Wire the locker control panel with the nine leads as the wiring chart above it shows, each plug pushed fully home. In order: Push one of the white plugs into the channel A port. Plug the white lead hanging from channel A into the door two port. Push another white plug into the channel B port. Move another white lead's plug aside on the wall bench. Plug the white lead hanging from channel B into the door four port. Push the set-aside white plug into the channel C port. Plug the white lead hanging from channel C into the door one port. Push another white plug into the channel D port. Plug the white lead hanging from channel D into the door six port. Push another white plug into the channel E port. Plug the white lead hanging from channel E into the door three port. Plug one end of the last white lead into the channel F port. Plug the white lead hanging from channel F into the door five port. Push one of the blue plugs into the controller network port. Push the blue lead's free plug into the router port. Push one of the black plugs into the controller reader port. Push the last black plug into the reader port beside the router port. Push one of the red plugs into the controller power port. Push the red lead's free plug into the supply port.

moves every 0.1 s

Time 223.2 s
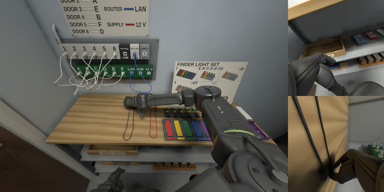C540 R474625373502571571400500503005t513526604i513551605m505537561r491533554l482533549e565571325 L472668274539592491527480406081t513510603i518411604m503410605r489410602l476412586e459627180 E476540

Rt501512497m500500497r500500498l501500498
Rr500500498
Rm500500497r500500498l500500498
hold
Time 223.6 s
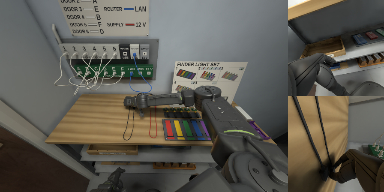C540 R474625373502571571400500503005t513526605i513551605m505537557r492533551l482533546e565571325 L472668274539592491527480406081t513510603i518411604m503410605r489410602l476412586e459627180 E476540

R500497499m500500497r500500498l500500498
R501486497
R506474496
R521469501m500500498r500501498l500501499
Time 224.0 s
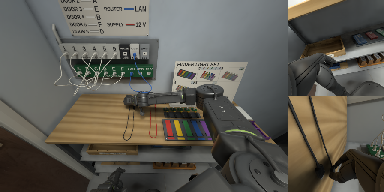C540 R475621373502571571400500503005t513527605i513551605m505537555r492533550l482533545e566569325 L472668274539592491527480406081t513510603i518411604m503410605r489410602l476412586e459627180 E476540

R537469508e534474491
R547467513
R546461514500499500500
R533451510m500501499r500501499l500501499
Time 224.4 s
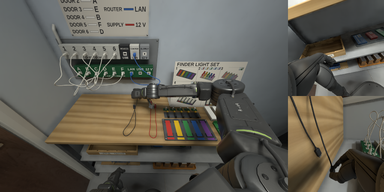C540 R489610377502571571400500502005t513527605i513551605m505537553r492534548l482534544e577561321 L472668274539592491527480406081t513510603i518411604m503410605r489410602l476412586e459627180 E476540

R519442506
R508436502
R502433500
R501434502
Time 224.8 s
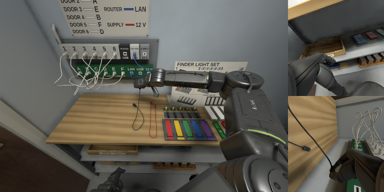C540 R492590378501571571400500502005t513527605i513551605m505538553r492535548l482535543e582552319 L472668274539592491527480406081t513510603i518411604m503410605r489410602l476412586e459627180 E476540

R500439506e498475498
R500453512e494478500
R499469515e492486502
R499483514r500501499e494493502
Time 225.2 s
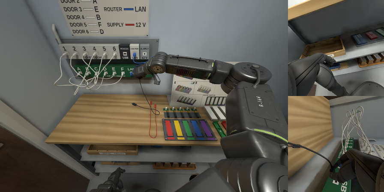C540 R492576382502571571400501502005t513527605i513551605m505538553r492535547l482535543e581544319 L472668274539592491527480406081t513510603i518411604m503410605r489410602l476412586e459627180 E476540

R499491509
hold
hold
hold
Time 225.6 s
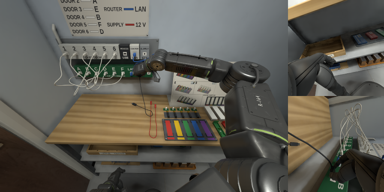C540 R492574384502571571400500502005t513527605i513551605m505538553r492536547l482535543e580544319 L472668274539592491527480406081t513510603i518411604m503410605r489410602l476412586e459627180 E476540

hold
hold
hold
hold
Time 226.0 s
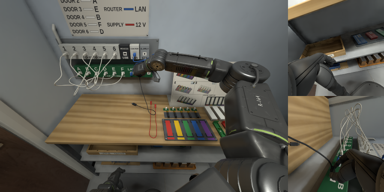C540 R492574384502571571400500502005t513527605i513551605m505538553r492536547l482535543e580544319 L472668274539592491527480406081t513510603i518411604m503410605r489410602l476412586e459627180 E476540

hold
hold
hold
hold
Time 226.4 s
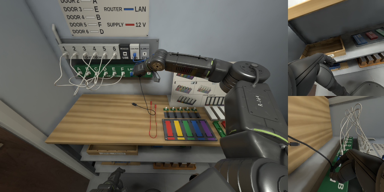C540 R492574384502571571400500502005t513527605i513551605m505538553r492536547l482535543e580544319 L472668274539592491527480406081t513510603i518411604m503410605r489410602l476412586e459627180 E476540

hold
hold
hold
R500499502
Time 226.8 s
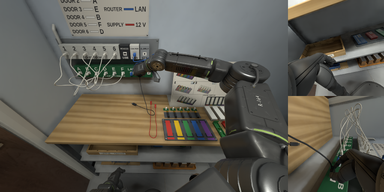C540 R492574384502571571400500502005t513527605i513551605m505538553r492536547l482535543e580544319 L472668274539592491527480406081t513510603i518411604m503410605r489410602l476412586e459627180 E476540

R500499504
R499499506
R499499505
R499499504
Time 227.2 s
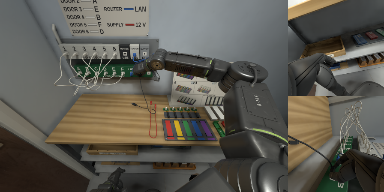C540 R492574386501571571400500502005t513527605i513551605m505538553r492536547l482535543e579544319 L472668274539592491527480406081t513510603i518411604m503410605r489410602l476412586e459627180 E476540

R500499504502500500500
R500499502508500500500
R500501501516500500500
R500502500522500500500
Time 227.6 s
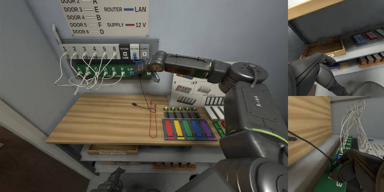C540 R492574387502563577400500502006t514526605i513551605m505538553r492536547l482535543e579545320 L472668274539592491527480406081t513510603i518411604m503410605r489410602l476412586e459627181 E476540

R500503499525500500500
R499503499526500500500
R499503499526500500500
R499502499526500500500
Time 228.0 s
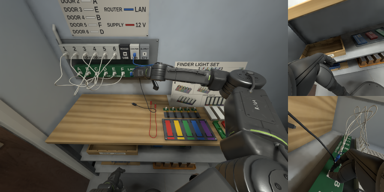C540 R492575387502540592400500502005t514527605i513551605m505538553r492536547l482535543e582551319 L472668274539592491527480406081t513510603i518411604m503410605r489410602l476412586e459627181 E476540

R500502499525500500500
R500501499519500500500
hold
hold
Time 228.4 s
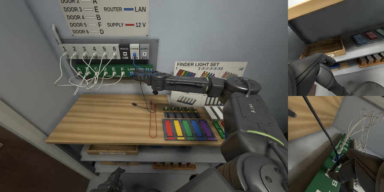C540 R492574387502522598400500502005t514526605i513551605m505538553r492536547l482535543e584557318 L472668274539592491527480406081t513510603i518411604m503410605r489410602l476412586e459627181 E476540

hold
hold
hold
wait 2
R500499501t500517494i502484494r499500500
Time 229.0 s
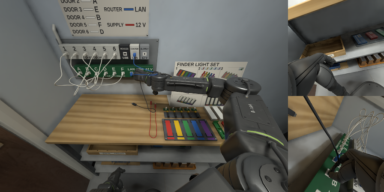C540 R492574387502521598400500502005t514526605i513551605m505538553r492536547l482535543e584557318 L472668274539592491527480406081t513510603i518411604m503410605r489410602l476412586e459627181 E476540

R500500502t501521492i504480492
R500500503
R501500504t501521492
R501501505
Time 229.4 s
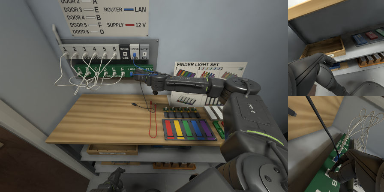C540 R492574388502521598400500502005t514527604i513551605m505538552r491536547l482535543e583558319 L472668274539592491527480406081t513510603i518411604m503410605r489410602l476412586e459627181 E476540

R501501506
R501501506
hold
hold
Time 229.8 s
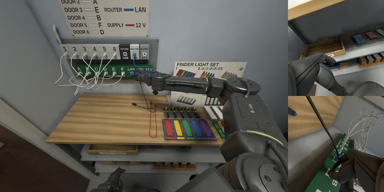C540 R492575388502521598400500502005t514527604i513551605m505538552r491536547l482535543e583558319 L472668275539592492527480406081t513510603i518411604m503410605r489410602l476412586e459627181 E476540

Rt501525489i504476489
Rt502531485i506470484
R501501507t503532484i506469483
R501501508i505469482
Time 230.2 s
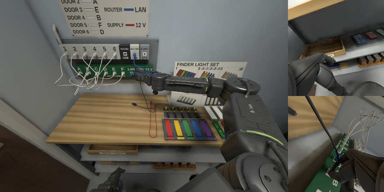C540 R492575389502521598400500502004t514528604i514551605m505538552r491536547l482535543e583558319 L472668274539592492527480406081t513510603i518411604m503410605r489410602l476412586e459627181 E476540

R502502510
R502503512
R502503513i506468482
R502503512
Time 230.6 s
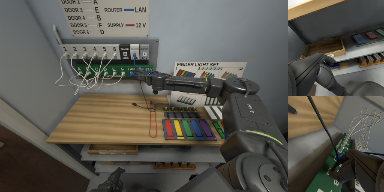C540 R492575390502521598400500502004t514528604i514550605m505538552r491536547l482535543e583558319 L472668275539592492527480406081t513510603i518411604m503410605r489410602l476412586e459627182 E476540

R502502511
R501502511
hold
R501502511
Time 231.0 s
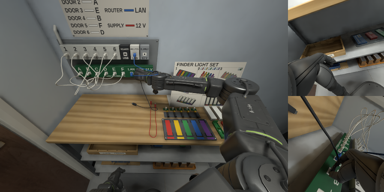C540 R492575391501521598400500502004t514528604i514550605m505538552r491536547l482535543e583558320 L472668275539592492527480406081t513510603i518411604m503410605r489410602l476412586e459627182 E476540

hold
hold
hold
hold
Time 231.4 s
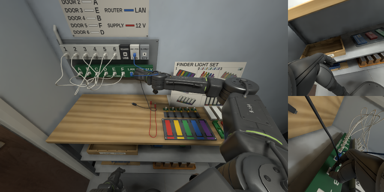C540 R492575391501521598400500502004t515528604i514550605m505538552r491536547l482535543e583558320 L472668275539592492527480406081t513510603i518411604m503410605r489410602l476412586e459628182 E476540

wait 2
R500502507t501517494i503483494
R500501505t500501500i500499500
R499500502t500499500i499501500
R499500500t499499500i498501500
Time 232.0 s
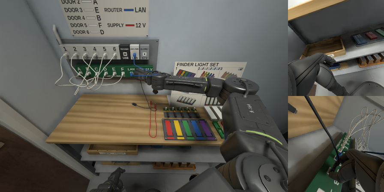C540 R493575391502521598400500502007t515526605i514552606m505538552r491536547l482535543e583558319 L472668274539592492527480406081t513510603i518411604m503410605r489410602l476412586e459627181 E476540

R499499496t500498499i499501499
R499496492t500498500i500502500
R501488484t500493500i500507500m500499504r500500502l500500501
R505479476t499494500r500499503l501498505e512487492
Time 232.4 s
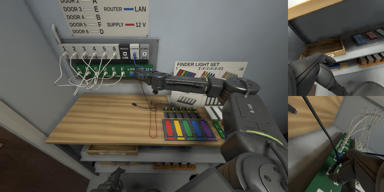C540 R492574389502521598400500502011t514523604i513555605m505538553r491536547l482535543e583558318 L472668274539592491527480406081t513510603i518411604m503410605r489410602l476412586e459627180 E476540

R521480469t499496500i500504500m500498506r500499506l500499503
R538486466m500500506
R551498465t499501500i499500500m500500505l500500501
R554507467499499499500r500500502
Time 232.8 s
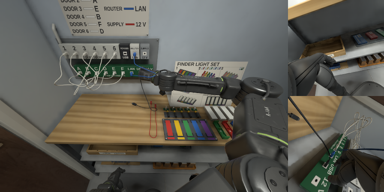C540 R502569379502520598400500502016t513519604i513559605m505536560r491535553l481534547e594555311 L472668274539592491527480406081t513510603i518411604m503410605r489410602l476412586e459627180 E476540

R544517475495494498500m500500502l501500501
R529523483491489496500r500500502l501500501
R516529490488484495500l500500501
R508534494486482495500l500500501
